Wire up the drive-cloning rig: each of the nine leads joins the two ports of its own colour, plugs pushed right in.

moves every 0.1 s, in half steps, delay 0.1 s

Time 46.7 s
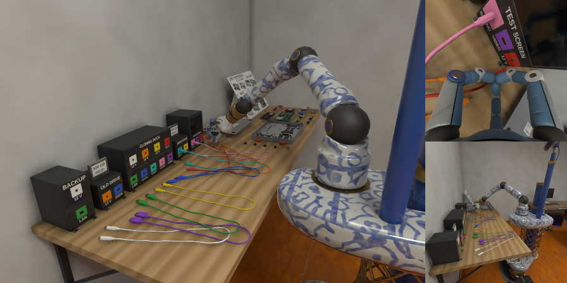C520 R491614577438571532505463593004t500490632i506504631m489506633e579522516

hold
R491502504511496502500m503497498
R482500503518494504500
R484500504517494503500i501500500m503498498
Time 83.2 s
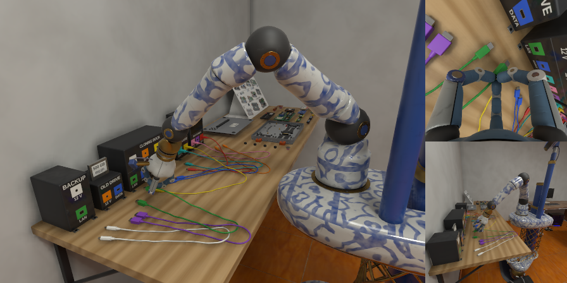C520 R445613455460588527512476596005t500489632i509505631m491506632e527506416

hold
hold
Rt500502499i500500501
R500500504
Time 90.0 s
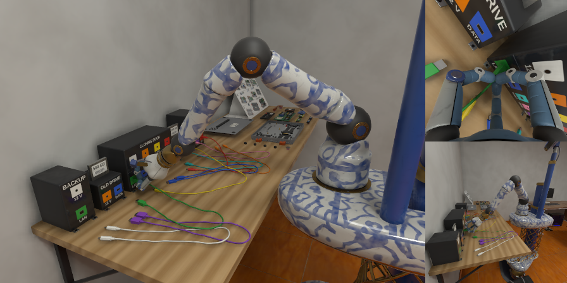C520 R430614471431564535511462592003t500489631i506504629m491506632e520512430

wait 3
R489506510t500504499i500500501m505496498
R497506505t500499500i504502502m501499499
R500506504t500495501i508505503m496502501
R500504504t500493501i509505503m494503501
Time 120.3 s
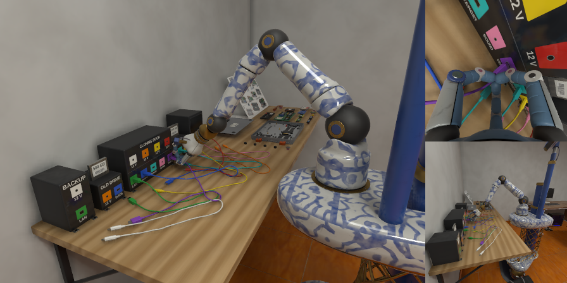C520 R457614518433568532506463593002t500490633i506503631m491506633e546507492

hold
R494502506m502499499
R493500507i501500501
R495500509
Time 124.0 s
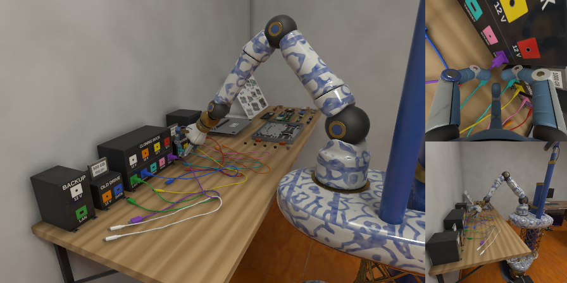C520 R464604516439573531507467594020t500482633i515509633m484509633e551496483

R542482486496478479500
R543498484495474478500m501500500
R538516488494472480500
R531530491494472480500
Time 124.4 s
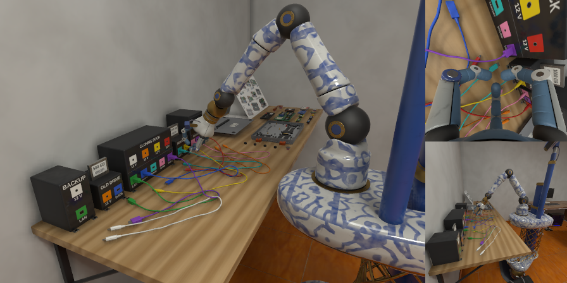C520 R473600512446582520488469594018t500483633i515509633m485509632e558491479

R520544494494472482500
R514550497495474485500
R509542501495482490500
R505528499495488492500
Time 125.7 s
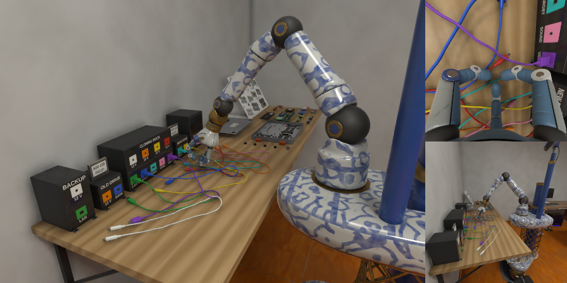C520 R478615508456590503460478589018t500483633i515509633m486509632e556498489

R488534497
R491522499501500503500
R496512502
hold
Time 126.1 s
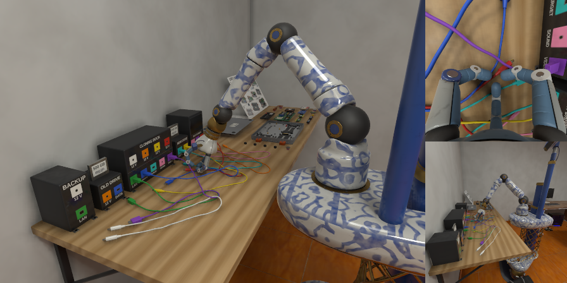C520 R476621507454589503461477589018t500483633i515509633m486509632e553502492

hold
hold
hold
R493508503499500495500
R486510503498500492500
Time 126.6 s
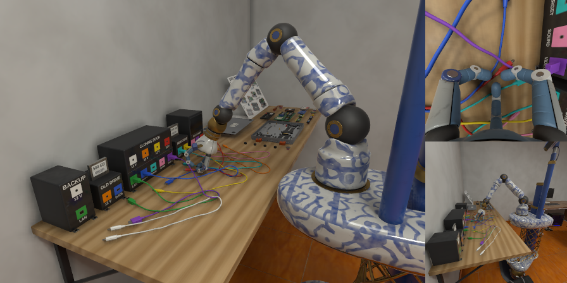C520 R476621507454589503461477589018t500483633i515509633m486509632e553503493

R482508503499500495500
R484506504499500497500
R485506505
R486506503
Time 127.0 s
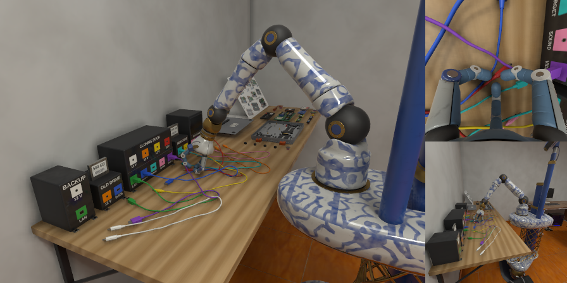C520 R473622508458591502460479589018t500483633i514509633m485509632e549504490

hold
R498508503i500499500
R498508503t500502500i498498500m502499500
Rt500504500i496497500m504498500
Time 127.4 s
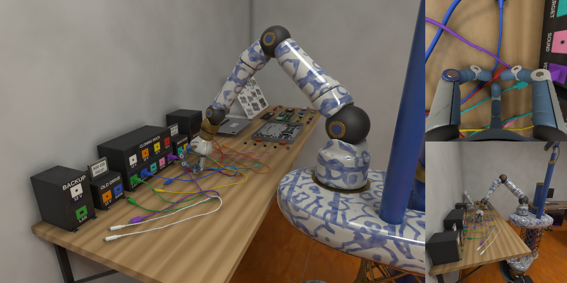C520 R472622508458591502460479589017t500483632i514508633m486509632e547505490

Rt500504500i495497500
Rt500504500m504497500
Rt500500499i499499499m501499499
Rt500503499i496498498m503498498
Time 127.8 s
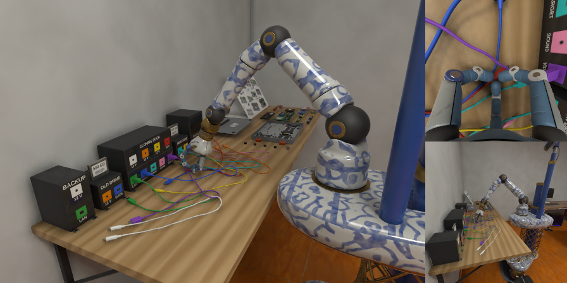C520 R472622508458591502460479589009t500487633i511506632m489507633e547504490

Rt500504497i495497496m505497496
R503504502t500504498i495497498
R508500502
R518494502i499499500m503497498
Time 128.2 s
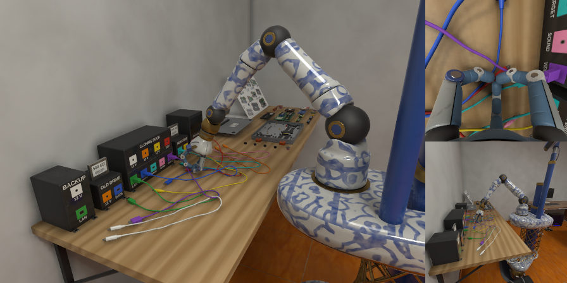C520 R472622508458591502460479589004t500488632i507504629m491507631e548504490

R528492501t500502499i500500501m502497499
R532488501
R531482503i501501501m501498499
R528474501t500501500
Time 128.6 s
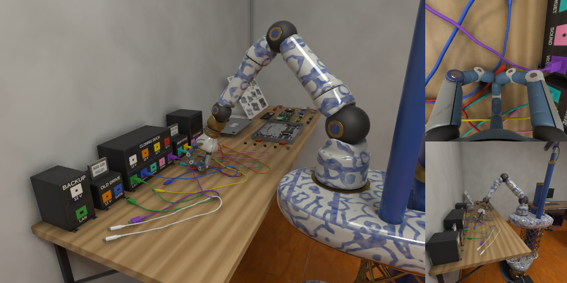C520 R478619507458591502460479589004t500489632i507504630m491506632e552501490

R521470501
R510480504t500502500i500500501
R501496503t500502499
hold
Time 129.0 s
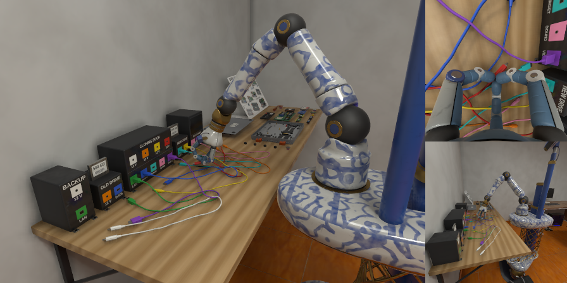C520 R482614507458591502460479589004t500489632i507504631m491506632e558496488

Ri499499500m502498499
Rt500502498i498499499
Rm503498498
hold
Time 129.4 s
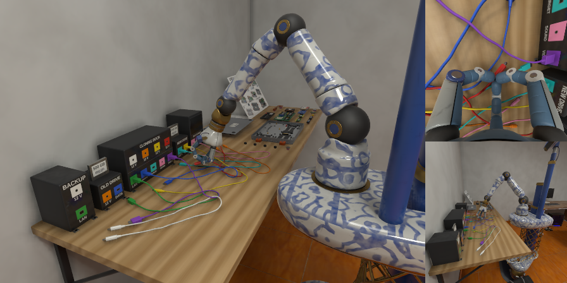C520 R482614507458591502460479589004t500489632i507504631m491506632e558496488

Rt500503498
hold
R499500502500502500500
R495484504501510505500m503497498
R490464505503518511500
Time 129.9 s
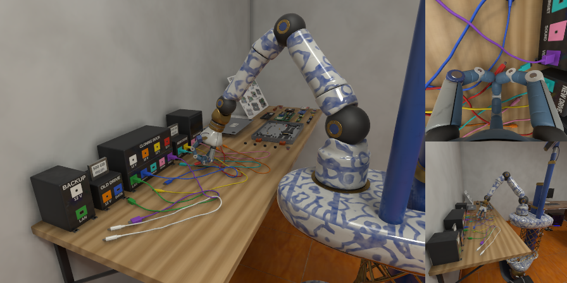C520 R482614507458591503460479589004t500489632i507504631m491506632e558496487

R485452505502524515500
R480450506503528518500
R474452508504528521500
R470454507504528524500
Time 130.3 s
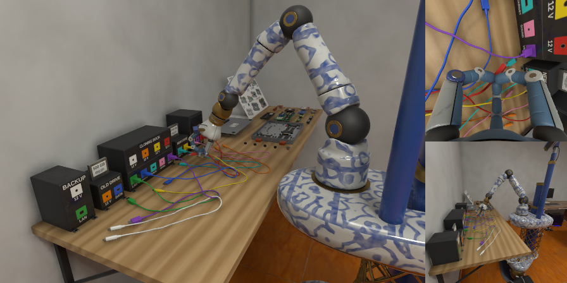C520 R479603508449585513479473594003t500489632i506504630m491507632e561491481

R469456509504526524500i500500501
R468462511503526525500m502497498
R465478511502524527500
R462498512503520525500t500502499
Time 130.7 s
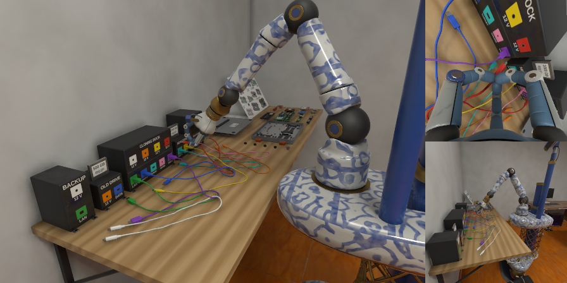C520 R472593510439574527504469595003t500489632i506504630m491506632e562488477

R456516518501512517500
R456526522499506509500
R465524519
R476516513
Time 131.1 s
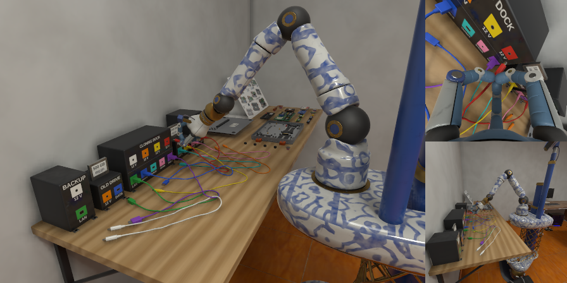C520 R462594513433566534518470594003t500489632i506503631m491506632e558493483

hold
R497504505
hold
Ri501501501m501497499
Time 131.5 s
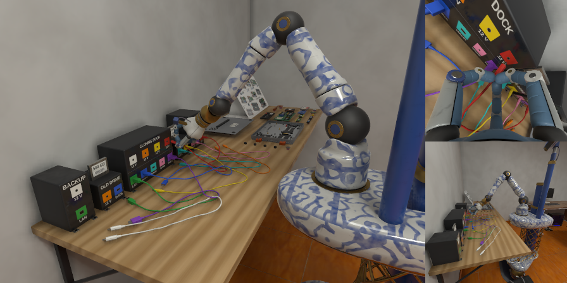C520 R460596515433565534519470594003t500489632i506503631m491506632e555495484

hold
hold
R491504506499500502500
R483504508
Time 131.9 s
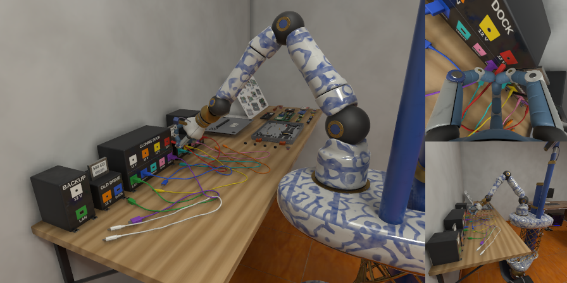C520 R459596515432565534519470594003t500489632i506504631m491506633e555495484

R485506509497500501500
R490506508
R495506509
R495508509i501501501
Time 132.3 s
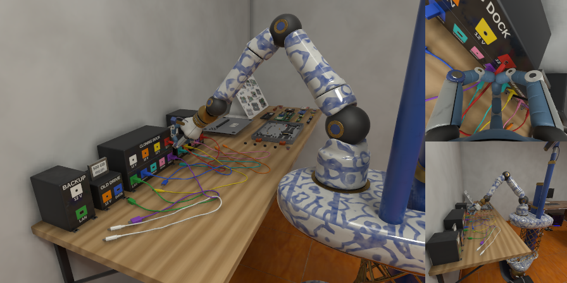C520 R457596516432565534519471594003t500489632i506504631m491506633e554497485

R495510509
R495508509
R496504507
R495498504
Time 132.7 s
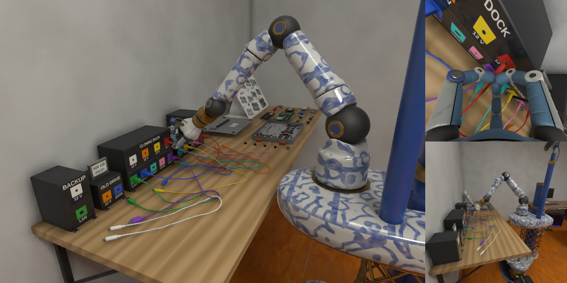C520 R456597517432565533519471594003t500489632i506504630m491506633e553498486

R495496504
R495496504
Ri499499499m503498498
hold
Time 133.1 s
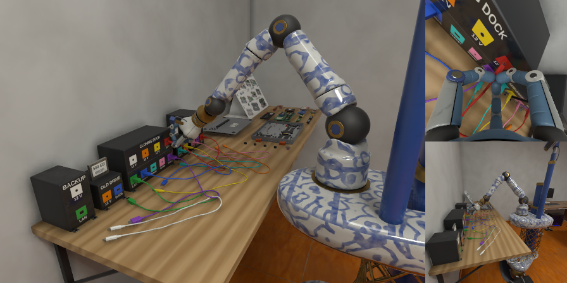C520 R456596517432565533519471594004t500489632i507505632m490506633e553497486

Rm504498497
Ri499499499m504497497
Rt500503499
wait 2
R492504505504496498500t500505497i496497497m507495494
R489502507507494497500t500508495i492495494m511492491
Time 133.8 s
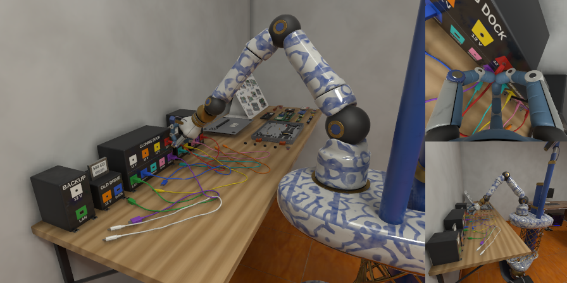C520 R456596517432565534519471594003t500490632i506504631m491506633e553497486

R486502508509494496500t500510494i490494492m513491489
R485504509509492496500
R482504510507494497500
R481504512505496499500
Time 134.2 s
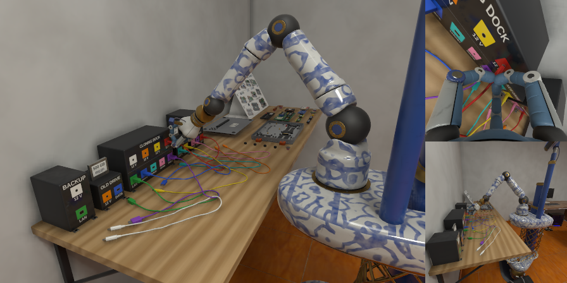C520 R455596517432565534513465593001t500490632i503502629m490507632e551497484

R481506512
R480506514
hold
hold
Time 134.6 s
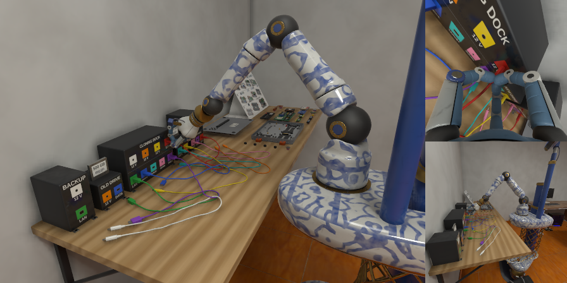C520 R453596518432565534511463592001t500489631i503502629m490506632e550498484

hold
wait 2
R490506508t500505497i496498497m507495496
R499506506t500501500i499500500m501500500
R500506504t500499500i501500500m499500500
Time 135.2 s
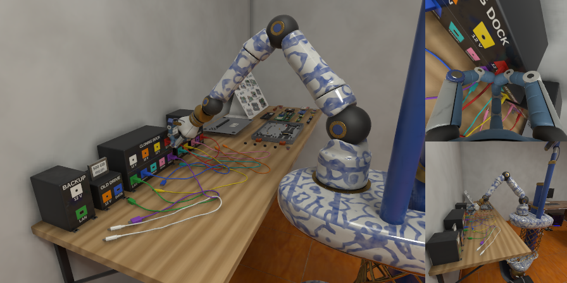C520 R453595518432565534511463592001t500489632i503502629m490506632e550498484

R501506503t500498500i502501500m498501500
R501502503499500497500t500497500m498501500
R504496500499500495500t500497500i503502500m497502500
R511488497496500491500t500495500i508505501m496502500
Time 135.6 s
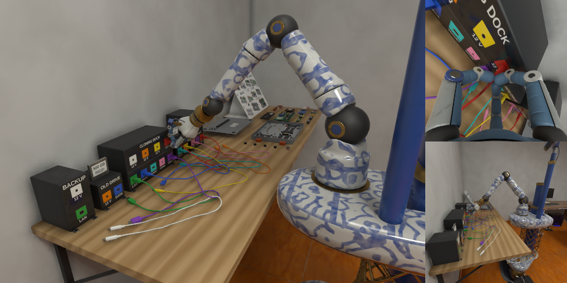C520 R454595518432565534511463592005t500487632i505503629m489507632e551497483

R518480494493500489500i509505502
R520476491493500489500t500498501i508504503m498501501
R523478489495500490500t500499501
R529482487497500493500i502501502
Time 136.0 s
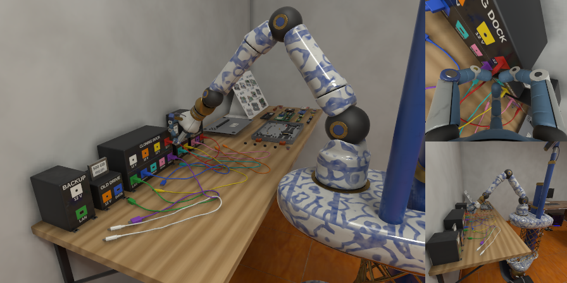C520 R457591516437571532508466594016t500483632i513507631m485509632e551492475

R531484484498500496500t500497500i503502501m498501500
R522482469495500490500t500492500i507505500m493504500
R504478451492500483500t500487500i512507500m488507500
R480480436489500479500t500485504i515509506m485508506
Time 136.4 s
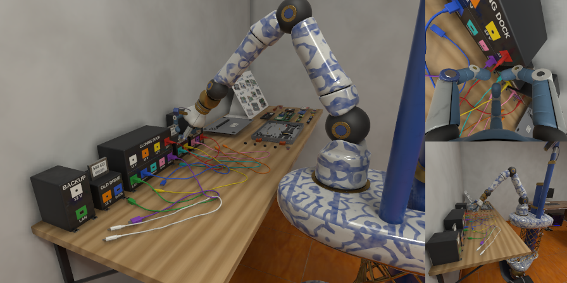C520 R463586510441575530506468594023t500480633i517510633m483510633e554486465

R467492431486500473500t500485510i517509512m484509512e454506402
R460516427487500468500t500488511i512507511m488507511
R459534426486502466500i507504507m493504507
R456542422485502467500
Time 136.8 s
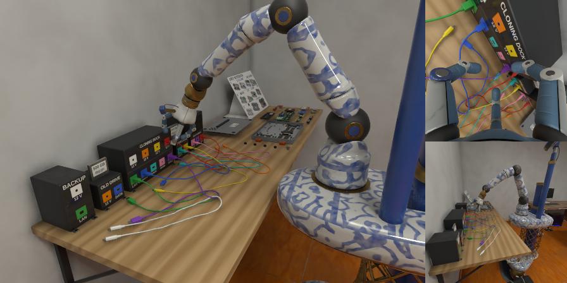C520 R458584494456587521500476597063t500461641i535520643m465520643e544488447

R456544419485500467500
R455544416484498469500
R455546416484500469500t500499500
R456552419484500472500
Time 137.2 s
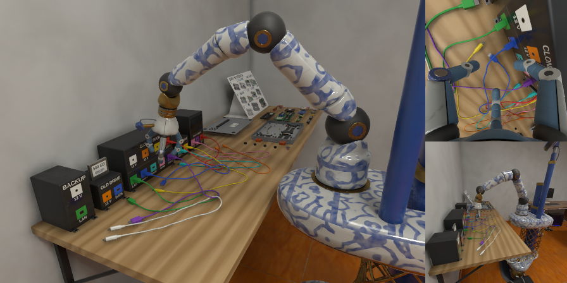C520 R449593475480597511496488599069t500459645i537521645m463521645e529499440

R458560423483498473500
R462564432485500475500
R467564442489500479500
R476564459491500488500
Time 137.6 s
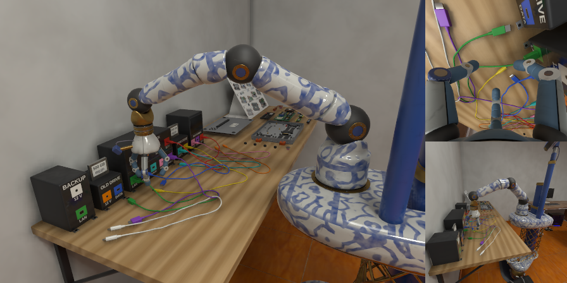C520 R441605457502600500495500600069t500458645i537521645m463521645e514519439

R486560477493500493500
R491548492
R495532497
R492516490
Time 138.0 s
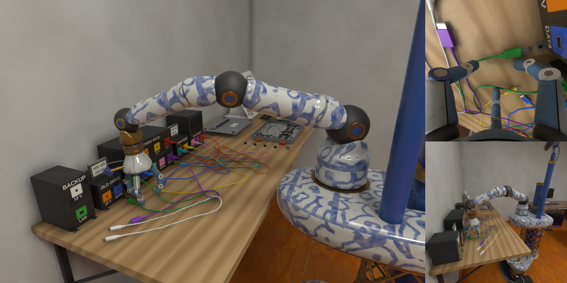C520 R438618451509600496495505600069t500458645i537521645m463521645e508532440

R484506481500500500500
R477504472
R477504469
R481502474
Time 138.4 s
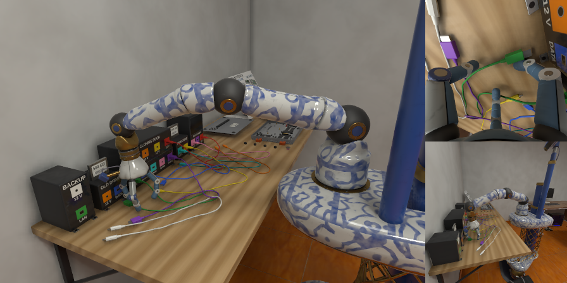C520 R435620446509600496495504600069t500458645i537521645m463521645e507537439

R485500482
R493490493
R499478502t500502497i498499497m502499497
R500472504t500506493i493496491m507496491
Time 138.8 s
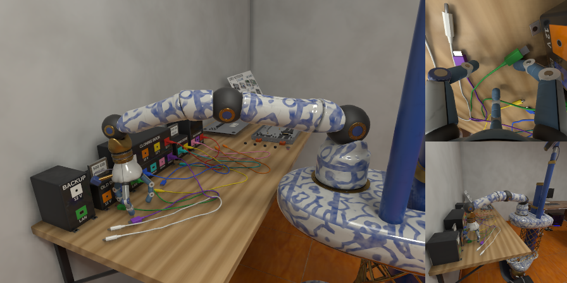C520 R432618441509600496495504600069t500458645i537521645m463521645e506541438

R500474504t500511489i490494488m510494488
R498478503t500512491i490494491m510494491
R499480502i491495495m509495495
R499484502i491495498m509495498
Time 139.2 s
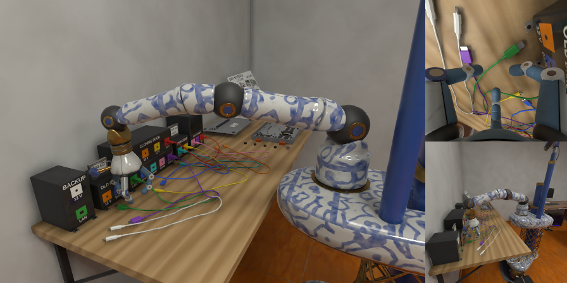C520 R432612442509600496495505600047t500468635i527516634m473516634e507538439

R499486502t500502499i490494499m510495499
R497486501t500502499i495497499m505497499
R497488501t500505499i496497500m504497500
R499494502t500507500i497498500m503498500
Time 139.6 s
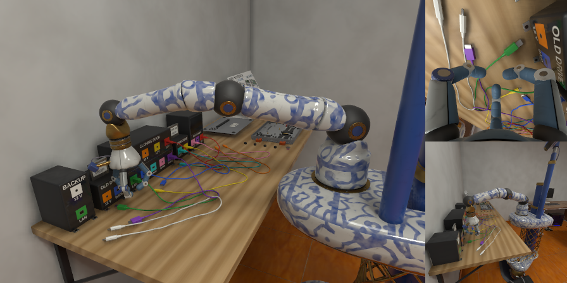C520 R432608441509600496495505600029t500473633i517510632m482510633e507537439

Rt500505500
Rt500504500
Rt500504500
Rt500502499i496498498m504498498
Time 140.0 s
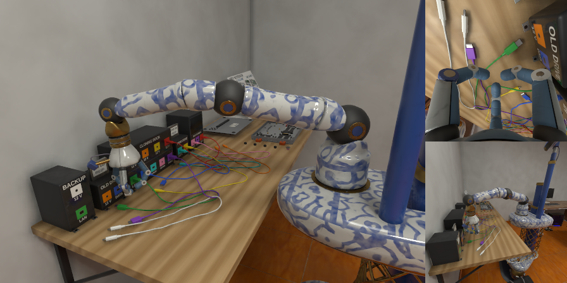C520 R432607441509600496495505600020t500479633i515508632m485509633e507537439

Rt500501500i500501500m501500500
Rt500502500i501501500m499500500
Ri502501501m498501501
R500502504
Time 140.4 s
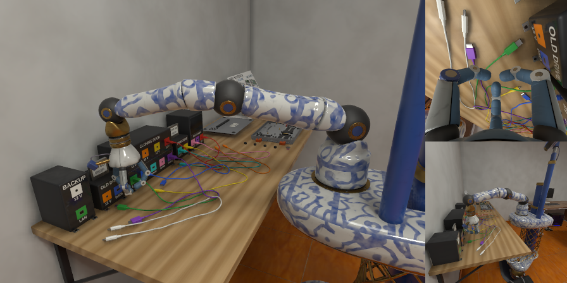C520 R432607441509600496495505600017t500482632i514508632m487508632e507537439

R502494513499490502500
R507486523495480504500
R513478529491472506500
R514476534491468506500
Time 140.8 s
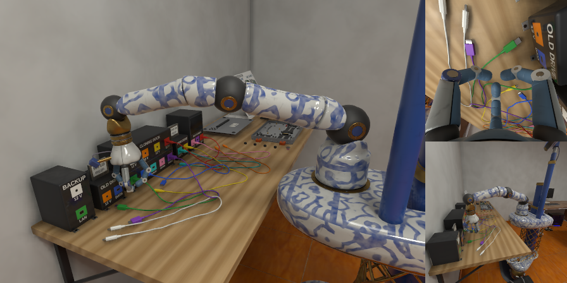C520 R433605443508600495488506599017t500483633i515508632m485508633e508533440

R515480537493468507500
R513486536493466507500
R515492537493466507500
R514498539495466509500
